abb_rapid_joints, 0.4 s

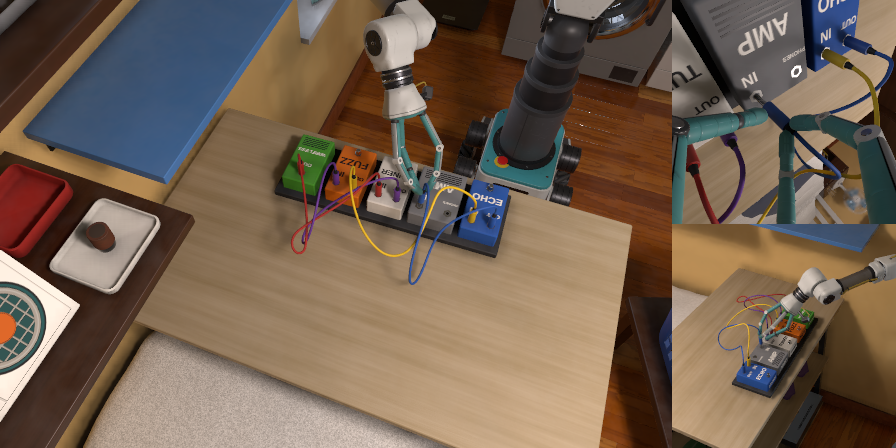R joints 92 71 -97 124 72 -42 18, 642 -203 904, 50 45 -74, 55 49 67, 18, tips 0 -25 200, 9 8 202, -7 7 201. Torso joints 282. Base. Camera 1329 -92 1842, -49 -21 -84, -37 93 -2
MoveAbsJ [92.4,70.6,-96.6,123.7,71.8,-42.0,17.7], vmax, fine, tool0;
g_MoveTo 18.3;
Set_thumb [0.0,-24.7,199.7];
Set_index [9.0,8.0,201.7];
Set_middle [-6.9,7.1,201.5];
Set_torso [281.8];
Set_base [0.0,0.0,0.0];

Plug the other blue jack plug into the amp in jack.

MoveAbsJ [90.5,71.3,-97.2,123.8,69.9,-40.4,17.7], vmax, fine, tool0;
g_MoveTo 5.5;
Set_index [-1.1,5.5,198.5];
Set_middle [2.8,5.6,198.5];
Set_base [-0.1,-0.1,0.0];
